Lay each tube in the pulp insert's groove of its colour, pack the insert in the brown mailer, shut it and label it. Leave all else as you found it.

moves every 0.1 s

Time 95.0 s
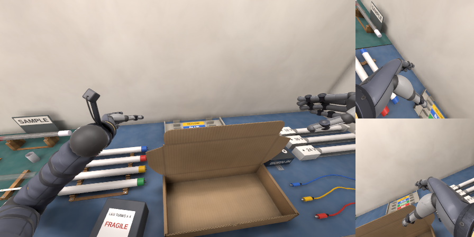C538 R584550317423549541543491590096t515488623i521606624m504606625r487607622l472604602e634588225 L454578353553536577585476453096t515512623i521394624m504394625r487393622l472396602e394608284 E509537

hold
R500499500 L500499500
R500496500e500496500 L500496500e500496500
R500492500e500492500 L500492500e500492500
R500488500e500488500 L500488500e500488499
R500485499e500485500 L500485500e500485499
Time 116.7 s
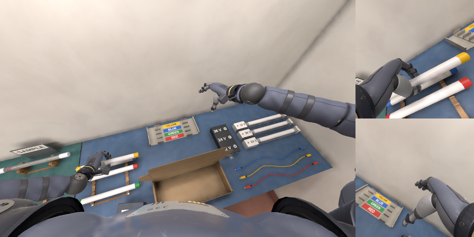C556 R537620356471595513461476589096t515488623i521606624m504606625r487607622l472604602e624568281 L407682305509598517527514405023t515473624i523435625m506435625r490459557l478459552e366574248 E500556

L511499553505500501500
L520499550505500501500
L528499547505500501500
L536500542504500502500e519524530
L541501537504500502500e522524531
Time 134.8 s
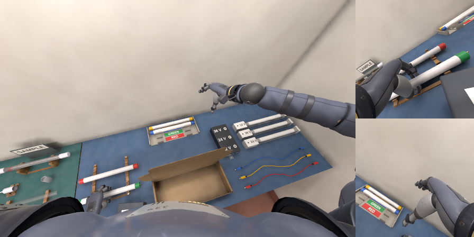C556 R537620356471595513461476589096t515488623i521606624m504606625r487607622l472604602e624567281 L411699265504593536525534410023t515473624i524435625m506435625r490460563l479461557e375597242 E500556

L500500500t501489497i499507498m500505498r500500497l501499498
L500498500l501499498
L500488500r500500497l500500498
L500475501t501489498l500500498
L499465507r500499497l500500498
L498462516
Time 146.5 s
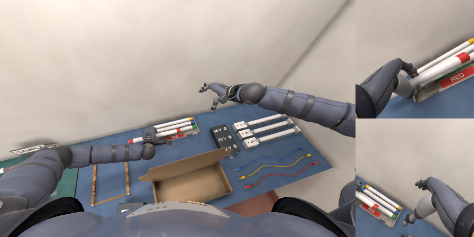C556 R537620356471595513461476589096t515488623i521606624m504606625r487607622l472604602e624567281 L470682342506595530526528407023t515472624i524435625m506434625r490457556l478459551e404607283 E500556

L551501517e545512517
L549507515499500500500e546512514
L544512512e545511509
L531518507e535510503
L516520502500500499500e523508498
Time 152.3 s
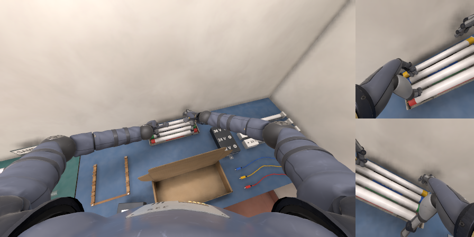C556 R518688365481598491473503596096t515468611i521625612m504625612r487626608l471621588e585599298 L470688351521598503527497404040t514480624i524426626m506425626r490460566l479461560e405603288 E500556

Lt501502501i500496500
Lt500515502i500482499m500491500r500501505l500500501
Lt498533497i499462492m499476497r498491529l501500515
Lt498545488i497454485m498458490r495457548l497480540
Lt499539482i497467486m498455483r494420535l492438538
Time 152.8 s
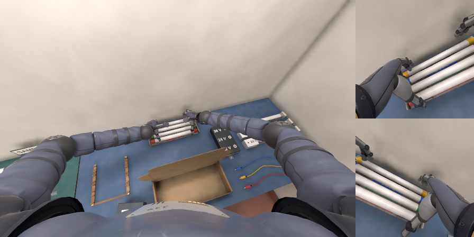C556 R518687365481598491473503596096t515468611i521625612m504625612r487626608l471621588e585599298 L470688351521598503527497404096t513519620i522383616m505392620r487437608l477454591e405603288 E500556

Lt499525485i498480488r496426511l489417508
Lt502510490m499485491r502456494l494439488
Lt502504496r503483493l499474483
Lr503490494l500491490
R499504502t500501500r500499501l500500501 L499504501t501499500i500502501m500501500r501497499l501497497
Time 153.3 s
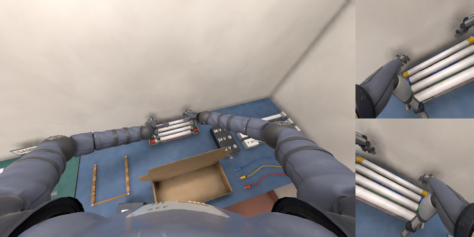C556 R518688365481598491473503596096t515468611i521625612m504625612r487626608l471621588e585599298 L470688351521598503527497404096t515536607i521370607m504370608r487372606l469377585e405603288 E500556

R499510506 L499510504t500495504i500504503m500502501
R498515507t500501501i500499501m500499501r500499501 L499515507i500505504m500505504r500504504l501503504
R498516507 L498517507m500504504l501503503
R499517504i500499500 L498517505i500499500m500499500
R500517502l500501499 L499516502t500497502i500502501m500500499
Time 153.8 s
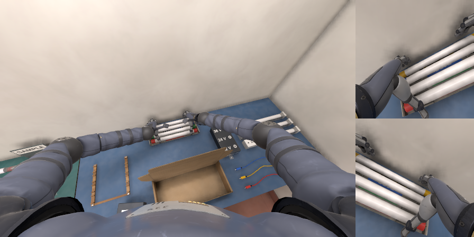C556 R517696368480598491473503596096t515469612i521623612m504624613r488625609l471620590e577601299 L469696354521598502527497404096t515531611i521374611m504373611r488375610l471380589e409606288 E500556

R499516500 L500516500t500500501i500501501m500502502
R500515500 L500515499t500499500i500502501m500502501
R500511501t500507504i500493506m500492506r500491506l501491508 L500511500t500495502i500504502m500502501r500504503l501503504
Rt500512507i500489508m500488509r500488509l501489510 L500505501t500496503i500507505m500506505r500508506l501504504
R500502501i500491507r500489508 Lt500495506i500500501m500510509r500512508l501508508
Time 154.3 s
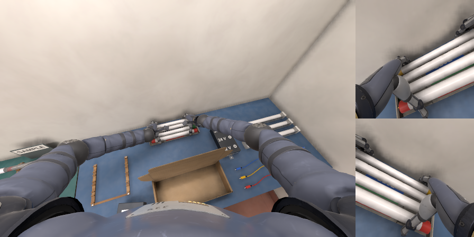C556 R517701369480598492473503596096t515473615i521620616m504620619r488616616l472612597e571604299 L469701355521598503527497404096t515529613i521378614m504378615r488381614l472383592e413609287 E500556

Rt500505504i500499500m500500499r500497502l500499501 Lt500504498i500497498m500511508r500505504l500508507
Rt500507503i500497500m500500497r500501499 Lt500501498i500502500m500499498r499500500l500502502
Rt500514506i499494502m500498498l500502498 Lt500494502i500506503m500499497r500498498l500499499
Rt500515505i499492503m500496500r500499500l500499500 Lt500487507i500509505m500502498r500499499
Rm500495501r500498501 Lt500487506i500508504m500505501r500502501l500501501
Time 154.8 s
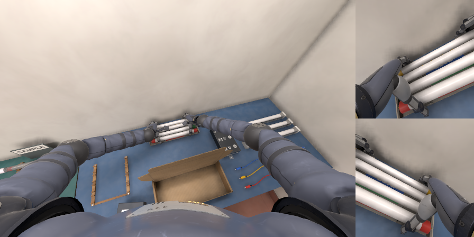C556 R517701369481598492473503596096t516475616i521620615m504620617r488615617l472613596e570604299 L469701355521598503527497404096t515525615i521379614m504378615r487383615l472385594e413609288 E500556

Ri500491503 L500501500t500489505i500511506m500508504r500501501
Rt499512505r500498501 Lt500489505i500512506m500509504r500502501l500502502
Rt498512505r500499500l499500500 Ll500503502
R500496499 L500497499t499488505r500502501e497495504
R500487499 L500488499l500502502
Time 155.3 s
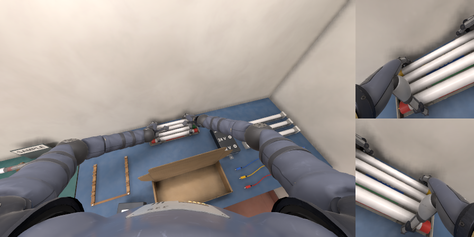C556 R517700368481598491473503596096t515475616i521619615m504620617r488614617l472612597e571603299 L469700354521598503527497404096t516526616i521381616m504381617r487385617l472388596e412608288 E500556

R500475500e522489503 L500475500l500503502
R500464500e527484504 L501465500
R500456498e530482503 L501457498
R500451498e529480503 L500452498r500502501l500503502
R501449498e528477503 L501450498
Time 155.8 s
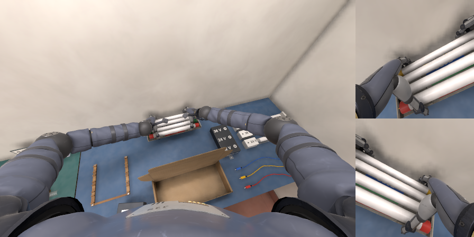C556 R517679367481598491473503596096t515475616i521619615m504620617r487615617l472613596e585596300 L469680354521598503527497404096t516525616i521381616m504381617r487386617l472388597e403600290 E500556

R501450497e525477503 L501450497
R502450494t499511504r501498501e524477502 L502450494t498489504m500508503r500502501l500503503
R502449492e523477500 L502450492
R503450489e522478498 L503451489
R504451486e521478497 L504451486t497490503r501503501l501502501
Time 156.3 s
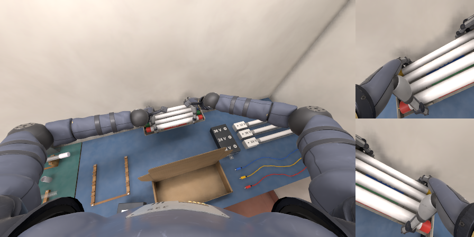C556 R519653363481598491473503596096t515475616i521619615m504620617r488614617l472613596e598583300 L470653350521598503527497404096t516525616i521381616m504381618r487386617l472388597e395589291 E500556

R505452484e521478496 L505452484t497491503l500503502
R505453482e520478495 L506453483
R505455481t499509504r500498501l499499501e518479494 L506455481
R505456481e517481493 L506456481
R504462483e514483494 L505462483
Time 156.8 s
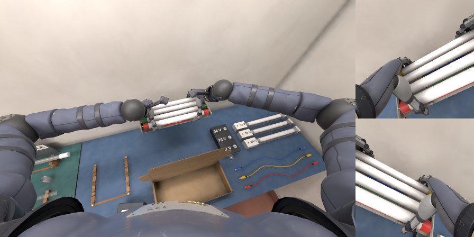C556 R521629354481598492473503596096t515475616i521619615m504620617r488614617l472613596e608572297 L473629340520598503527498404096t516524616i521381616m504381618r488386617l472389597e391581293 E500556

R503471487e510486496 L504470487
R502481492 L502481493t496492503m501508502r500504502
R501492497 L501492498
L500498500
R500500500
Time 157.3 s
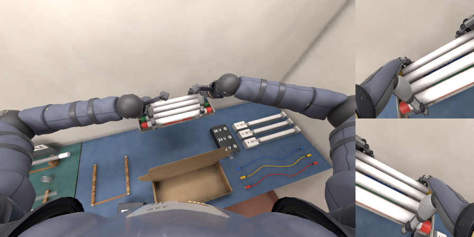C556 R522622351481598491473504596096t515475616i521619615m504620617r488614617l472613596e611567296 L473623337520598503527497404096t516525616i521381616m504381618r488387618l472389598e391578294 E500556

hold
B498500503
B494500514
Rt500508503m501495501l499498501 L500499499499500499500 B487500530
R498498498 L498499498 B480499545
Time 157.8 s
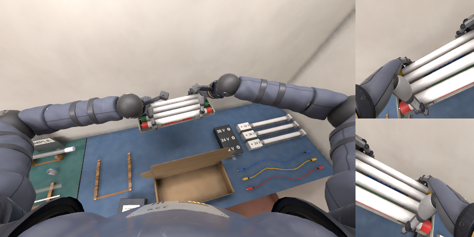C556 R522623350481598490473504596096t515475616i521619615m504619617r488614617l472612596e611567294 L473623337521598502527496404096t516525616i521381616m504381618r488387618l472389598e391578296 E500556

R496498497 L496498496 B474499557
B470498564
R498498497 Li500509504r500505502 B468498569
R500498499501500500500 B468498571
R502499500 B469498569
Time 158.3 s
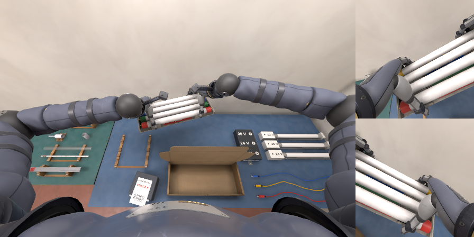C556 R522622351481598491472504596096t515475616i521619615m504619617r488614617l471612596e613567295 L473623337521598503527497404096t516525617i521381616m504381618r487387618l472389598e393578298 E500556

B471498564
B475499554
Rt498507503r500498501 B481499541
B488500528
R503501502 L503500502 B494500513
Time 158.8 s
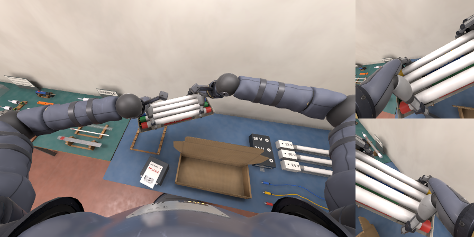C556 R522622351481598491473504596096t515475616i521619615m504619617r488614617l471612596e611567298 L473622338521598503527497404096t516525617i521381616m504381618r487387618l472389598e391578295 E500556

R504501503 L504500503 B495500496
R503501502 B488500478
L502499500 B479501460
R502497494 B470501445
R503496492502501501500 B465502435
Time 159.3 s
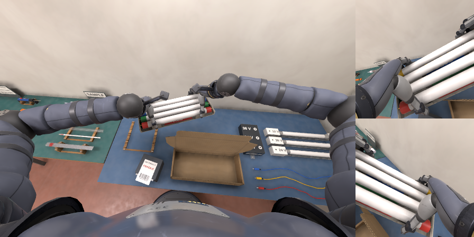C556 R523623350481598490473505596096t515475616i521619615m504619617r488614617l471612596e612567295 L474623337521598502527496404096t516525617i521382616m504381618r487387618l472389598e392578292 E500556

L502497495 B462502430
B462502430
B465502436
B471502446
R498499501 B479501461
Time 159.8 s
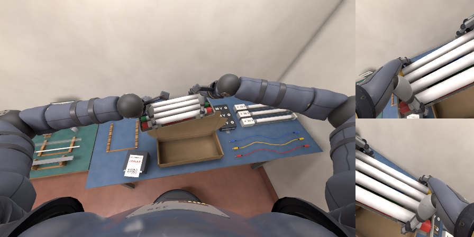C556 R522622351481598491473503596096t515475616i521619615m504619617r488614617l471612596e610568299 L474623338521598503527497404096t516525617i521382616m504381618r487387618l472389598e390578294 E500556

B489501480
R498500502 L498500502i500508503m501509502r501505502l500503502
R496501504 L497501503
hold
hold
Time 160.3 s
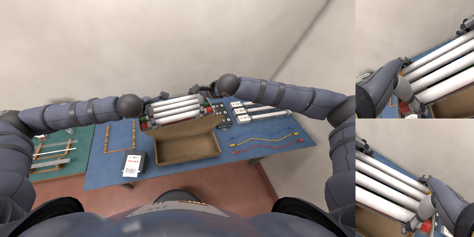C556 R522623351481598491473504596096t515475616i521619615m504619617r488614617l471612596e611567295 L474623337521598502527497404096t516525617i521382616m504382618r488387619l472390598e391578293 E500556

R501498497501500500500
Rt499506502m500495502l501498502
hold
hold
hold
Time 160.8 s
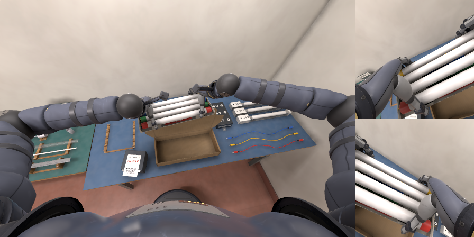C556 R522622351481598491473504596096t515475616i521619615m504619617r488614617l472612597e611567296 L474623337521598502527497404096t516525617i521382616m504382618r488387619l472390598e391578294 E500556

hold
R506499488501501500500 L505499490500501500500 B500500500
R513500476501503501500 L512500480501502500500
R520502464502504501500 L518501471501504500500
R523503458503505502500 L521502466501504500500
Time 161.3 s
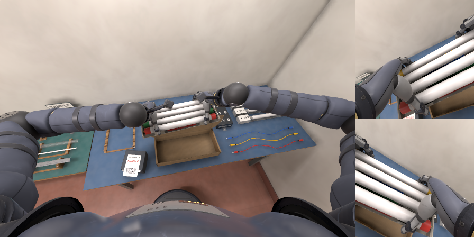C556 R528623340481598493477502597096t515475616i521619615m504620617r488614617l472612597e617568290 L479623329520598503523498403096t516525617i521382616m505382618r488387619l472390598e393580295 E500556

R524509456503505502500 L523507465502505501500
R524517461503505502500 L522515469503505501500e521516507
R518531476504503502500 L518529481504503501500e518520502
R512543491505502501500t499506502r500497501l499497502 L512542494504501500500e513523495
R508550502505501501500e499520489 L508550503504500500500e509523492
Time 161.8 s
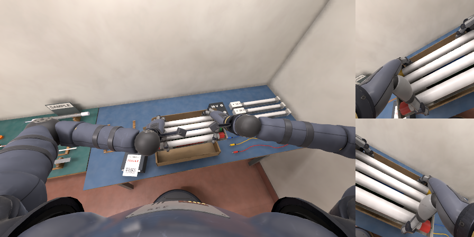C556 R537638327478597502483494598096t515475616i521619615m504619617r488614617l472612597e626574274 L488638319518598509517506402096t516525617i521382616m505382618r488388619l472390598e402590297 E500556

R506551507506500501500e496522493 L506551507505500500500e509521491
R504550508506500501500e493525494 L505551507505500500500e509521491
R503550506506501502500e490529494 L504550506506500500500e510521490
R502549506507501502500e488530494 L502548506506500500500e510520490
R500546507507500501500 L500546506506500501500i501507504m500509503r500504501e511518491
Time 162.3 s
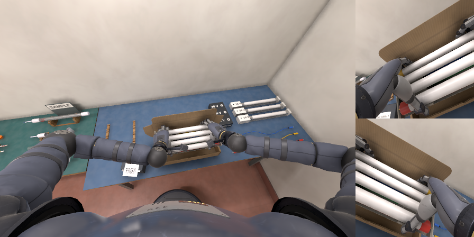C556 R539665331476596512483484597096t515476616i521619615m504619617r487614617l471612597e623587271 L490665323516597520517517403096t516525617i521382616m504382618r488388619l472390598e407601292 E500556

R499537507506500501500 L499537506505500500500e510515492
R498527505505501501500 L499526504504500500500e508510494
R499513503 L499514502
R499503500
L500499499
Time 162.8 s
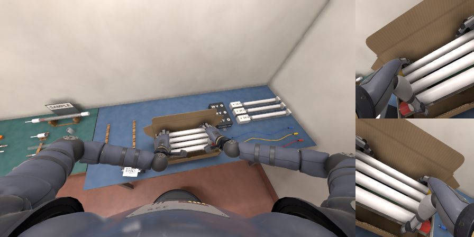C556 R539676333475595517483479596096t515476616i521619615m504619617r487614617l471612597e618596269 L489675325515596525516522404096t516525617i521382617m504382619r488388618l472390598e411606289 E500556

R500499500
R500500501 L500500500
R500507501 L500508500
R500515501 L500516500
R500520500 L500521500
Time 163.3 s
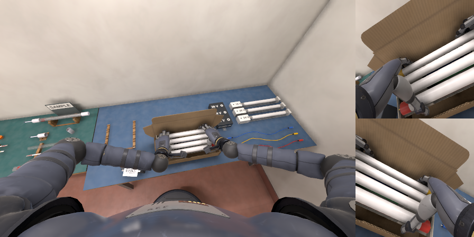C556 R539679333475595517483479596096t515476616i521619615m504619617r487614617l471612597e617598269 L489679325515596525516522404096t516525617i521382617m504382619r488388618l472390598e411607288 E500556

R499521500 L500521500
R499521500500501501500 L500521499499499499500t495491502i501507502m501510502r500505502e507506498
R499520500 L500519499498499499500
R500518501499501500500 L500518500497500499500
R500517500498501500500 L500517500497500499500
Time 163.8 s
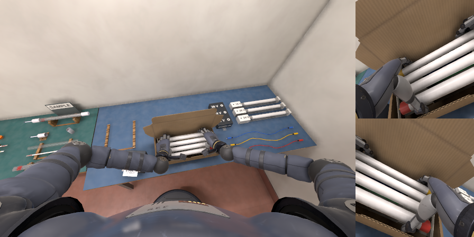C556 R539691334475596515483481597096t515476616i521619615m504619617r487614617l472612597e612604268 L489691325516596522517520403096t516524617i522381616m504381619r488387618l472390598e415611286 E500556

R500515500497500500500 L500515500496500499500
R500513500496500499500t499506502i500491504m501494501r500496502 L500512500495500498500
R500509500495501499500 L500509500494499498500
R499507499495501499500 L500506500494499498500
R500506499494501499500r500497501 L500504500493500498500
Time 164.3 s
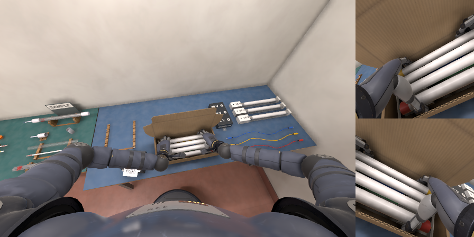C556 R539697333477597506483490598096t515476616i521619616m504619617r487614618l472612597e609605271 L489697325517598514517511402096t516524617i522381616m504381619r488387618l472390598e416612286 E500556

R500505499494501500500 L500504499493500498500e501496506
R500505499494500500500 L500504500493500498500
R500506499494500499500 L501504500493500498500
R500506499495501499500e494494514 L501504499494500499500
R500506499495501499500e494495512 L501503499494500499500
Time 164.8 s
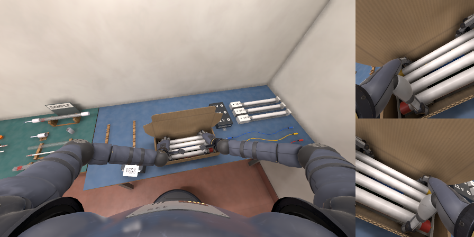C556 R539699333479598496483501599096t515476617i521619615m504619617r487614618l472612597e608601279 L490699325519598503517500401096t516524617i522381616m504381619r488387618l472390598e416610288 E500556

L501502499
hold
hold
R500502499501500501500t498504502i500494503m500496501r500497501l500498502 L500501499
R500500499503500501500t500501501i500498501m500499500r500499500l500499501
R500498498504500501500t498499499i500501499m500501499r500501499l500500499 L500502499
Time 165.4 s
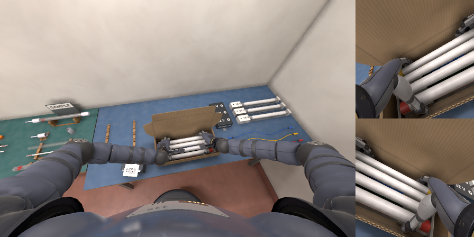C556 R539700333479598494482502598096t516476617i521619616m504619618r487614618l472612597e607601280 L490700325519598501517498401096t517524617i522381616m505381619r488387618l472389598e416610288 E500556

R500495498505501501500l500499501
R499491500506500501500t497500499l501498501 L500502500499499499500m501510503r501505502l499504503
R499487501507500501500t499501501i500498503m501500500r500504498l500493505
R499484502508500501500t500505503i500500501m501498501r500500501l500501499
R500484501507500501500t501512505i500496502m500496502r500499501
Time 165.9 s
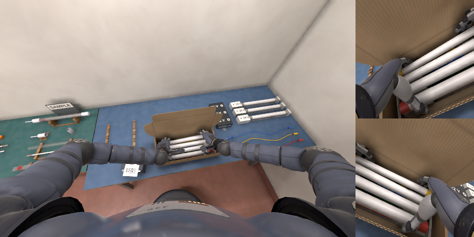C556 R539695333478597503483493598096t514477617i521619616m504619618r487617616l472608600e610602275 L490700325520598501517498401096t517524617i522381616m505381619r488387618l472390598e417610288 E500556

R501489501503500501500t501520507i499491503m500493503r500496501
R501495501498500500500t500514504i500494502m500495502r500496501l500501499
R500499501495500499500t500494499i500499502m500498503r500498501
R499501501495500499500t500490498m500498503r500497502l499498501 L499501500500500500500t497494503i500506503m501507502r500504501l500501501
R500504501495500499500i500500502r500498502 L499499500501500501500t499498501i500502501m500502501r500501500
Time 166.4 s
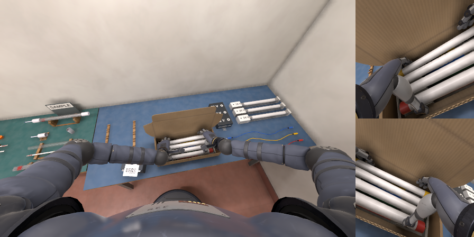C556 R539692333478597501483495598096t515485621i521615619m504613622r487612618l473607600e611600276 L490700325520598501517498401096t517524617i522381616m505381619r488387618l472390598e416610288 E500556

R501505501496500499500t500501501i500495503m500496502r500496502l499499501 L500497500503500501500t498500499i500499499m500499499r500499500l500499499
R500506500497500500500t500502501i500496502m500499500 L500495499504500500500t500502499i500497498m500497498r500497499
R499505499497500500500t500509503i500495502m500497501 L500493499504500500500t501502498
Rt500501501i500497502m500498501 L499490500504500501500t498502499i500499499
R500502499r500499501 L500487501506500501500t498499500i499504503m500503500r499498497l499506504
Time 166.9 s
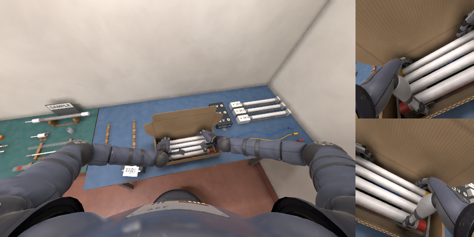C556 R539694334478598495483501599096t515486622i521609622m504610623r487610620l472606601e609599279 L490698324519598506517503401096t518525616i522378614m504381619r488384617l473390598e416610288 E500556

L500485502507500501500i499501500m500504500r499500499l499499499
L499483502507500502500t499493503i499502501m500506501r500503501e496497502
R500497499m500498501r500499501 L499485501t500488505i500505502m500505502r500501501l499492495e496495504
R500492499t500502501i500498501l500497502 L500487500500500500500t500488505m500504502r500503502l499497498e495494504
R501484499t500507502i500495502m500498500l500495503 L500485499496500499500t500487504i500507503m500505502e493492505
